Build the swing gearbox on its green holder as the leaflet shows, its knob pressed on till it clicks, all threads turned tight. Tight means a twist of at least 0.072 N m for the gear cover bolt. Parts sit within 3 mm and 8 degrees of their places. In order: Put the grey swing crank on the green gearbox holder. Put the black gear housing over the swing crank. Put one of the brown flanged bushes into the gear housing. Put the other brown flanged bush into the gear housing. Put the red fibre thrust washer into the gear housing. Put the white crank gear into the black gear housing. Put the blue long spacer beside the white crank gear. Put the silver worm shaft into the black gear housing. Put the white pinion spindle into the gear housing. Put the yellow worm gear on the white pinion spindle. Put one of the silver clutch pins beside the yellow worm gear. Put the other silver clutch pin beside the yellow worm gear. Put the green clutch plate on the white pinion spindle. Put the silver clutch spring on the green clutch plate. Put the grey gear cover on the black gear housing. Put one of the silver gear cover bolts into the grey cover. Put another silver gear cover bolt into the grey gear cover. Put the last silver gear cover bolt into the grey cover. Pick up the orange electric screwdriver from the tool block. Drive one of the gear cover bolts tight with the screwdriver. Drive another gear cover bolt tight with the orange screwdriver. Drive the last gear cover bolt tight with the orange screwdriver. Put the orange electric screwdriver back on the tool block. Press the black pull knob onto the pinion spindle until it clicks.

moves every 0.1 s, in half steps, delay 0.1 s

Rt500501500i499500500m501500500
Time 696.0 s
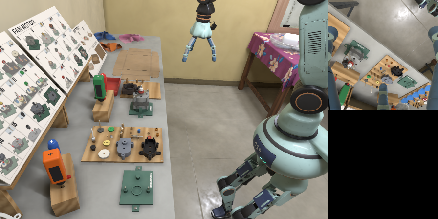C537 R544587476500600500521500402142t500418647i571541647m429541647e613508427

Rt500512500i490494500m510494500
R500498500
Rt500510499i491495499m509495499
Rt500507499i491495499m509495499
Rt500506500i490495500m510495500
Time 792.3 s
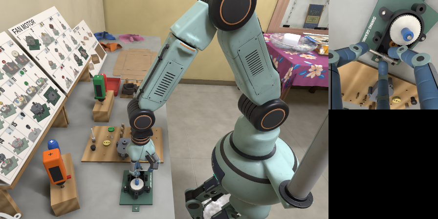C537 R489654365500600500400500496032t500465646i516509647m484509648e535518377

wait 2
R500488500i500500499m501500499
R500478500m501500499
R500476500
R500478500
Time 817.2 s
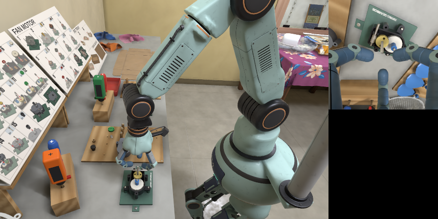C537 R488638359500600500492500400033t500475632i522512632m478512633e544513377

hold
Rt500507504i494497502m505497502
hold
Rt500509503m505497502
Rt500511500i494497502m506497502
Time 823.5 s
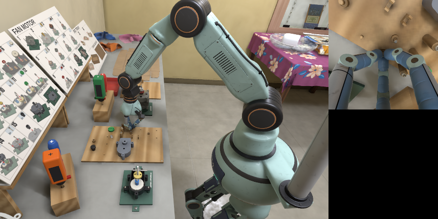C537 R472662433500600500401500486001t500490646i509504647m495503645e521533409

R500464500500512500500
R500456500500522500500
R500452500500530500500
R500452500500534500500
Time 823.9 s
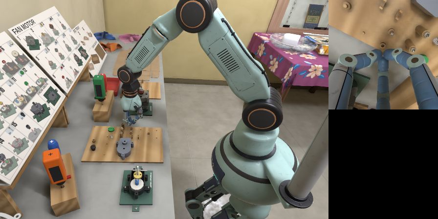C537 R472653433499600500400499502001t500490646i508504646m495503645e526528407

R500452500500536500500
R501450497499536498500
R501452493499534498500
R504458482500534500500
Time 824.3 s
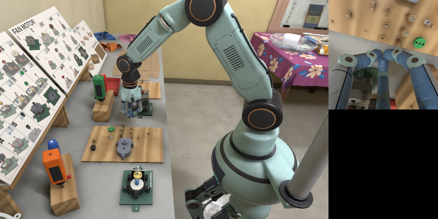C537 R472644432500600500403500525001t500490646i508504646m495503645e530524406

R506466469500536500500
R509480458500534500500
R511490455500534500500
R512496452499536498500
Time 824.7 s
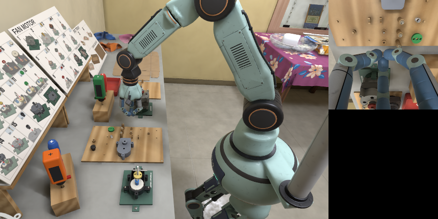C537 R474637423499600500415499553001t500490646i508504646m495503645e536518400

R512500452499534498500
R511500450500534500500
R510500453500534500500
R512500452500536500500
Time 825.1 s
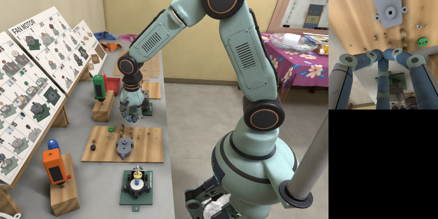C537 R476637414500600501430499571001t500490646i508504646m495503645e537516397

R512500452500534500500
R511500450500534500500
R510500453497534499500
R512500452497536499500
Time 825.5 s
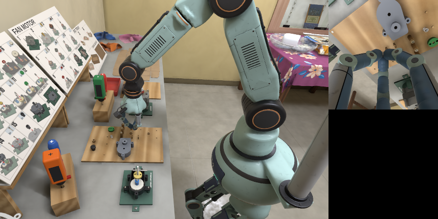C537 R479637402500600500454500589001t500490646i508504646m495503645e540514391

R512500452500536500500
R512500452500534500500
R512500452498534501500
R510500453498534501500
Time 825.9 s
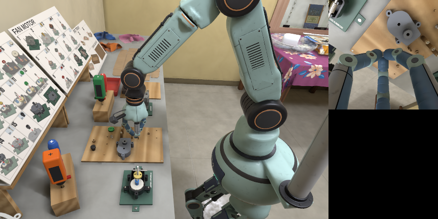C537 R482637392500600500477500597001t500490646i508504646m495503645e542513389

R512500452499534498500
R512500452499534498500
R510500453500534500500
R511500450500536500500
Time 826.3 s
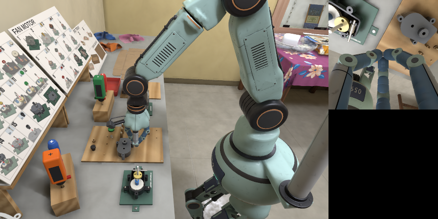C537 R485637381500600500507500600001t500490646i508504646m495503645e544512384

R512500452500536500500
R512500452500536500500
R511500450498534501500
R512500452498532501500
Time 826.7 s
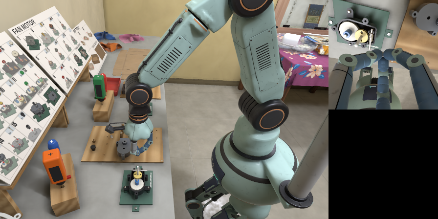C537 R487637371500600501530499595001t500490646i508504646m495503645e545512381

R510500453500530500500
R509504458499518498500
R508508466
R504506482
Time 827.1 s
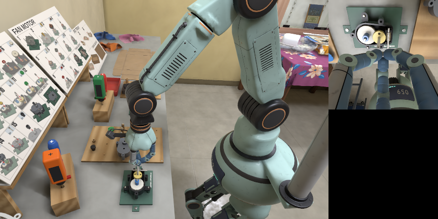C537 R490638360500600500547500588001t500490646i508504646m495503645e545512378

hold
hold
hold
hold
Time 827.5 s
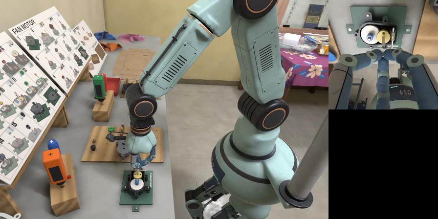C537 R490638360500600500546500589001t500490646i508504646m495503645e545512377

R503508496513500495500
R502514495528500489500
R499518494530500488500
R498522497526500490500
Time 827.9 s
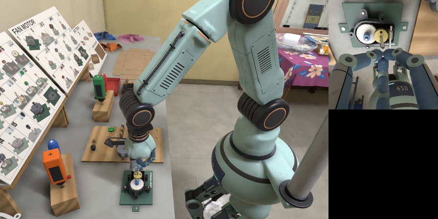C537 R490641360507599515546483587001t500490646i509504646m495503645e540516373

R502534499515500494500
R500542500
R500534500
R500522500
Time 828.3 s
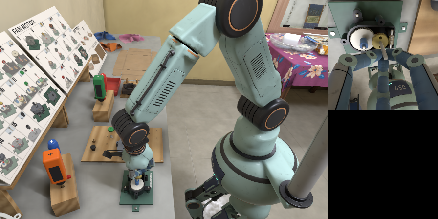C537 R490648360509597522545476586001t500490646i509504646m495503645e535520369

R502512499
hold
hold
hold
R498500501
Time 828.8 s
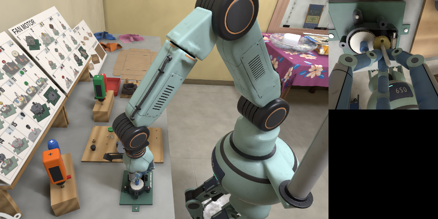C537 R490650360509597522545476586001t500490646i509504646m495503645e533521368

R497500499
R497502499
R500504500
R500504500
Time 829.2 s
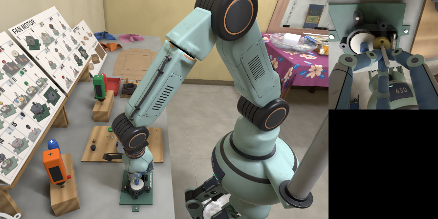C537 R490650359509597522545476586001t500490646i509504646m495503645e533521368

R500504500
hold
hold
hold
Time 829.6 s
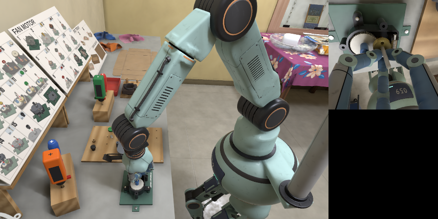C537 R490651359509597522545476586001t500490646i508504646m495503645e532522368

Rt500493500i506503500m494504501
Rt500491500m494503500
Rt500492499i506503500m494503500
Rt500493500i504502500m495503501
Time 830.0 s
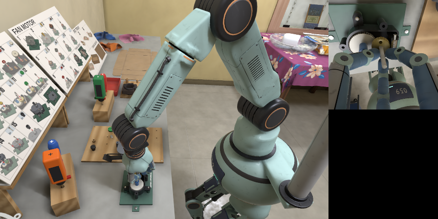C537 R490651360509597522545477586012t500483645i513507646m490505645e532522368

Rt500497501i501501500m498501501
Rt500502502i499500500
Rt500506503
Rt500506502
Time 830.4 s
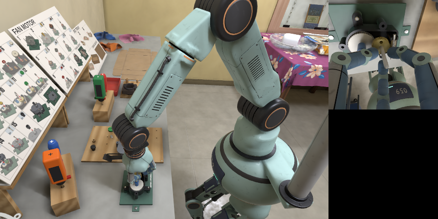C537 R490651359509597522545477586015t500484646i514508646m488507646e532522368

Rt500507501m501500500
Rt500504500
Rt500500499
Rt500493499
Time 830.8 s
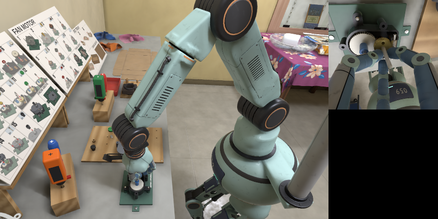C537 R490651359509597522545477586008t500492647i514507646m489507646e532522368

hold
R500494500t500493500
R500484500t500494500
R500476500t500498501m500500501
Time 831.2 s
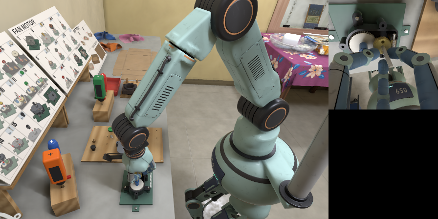C537 R490650360509597522545477586014t500484646i514507646m489507646e533522368

R500476500t500501501
R500482500t500503501m499500501
Rt500502500
hold
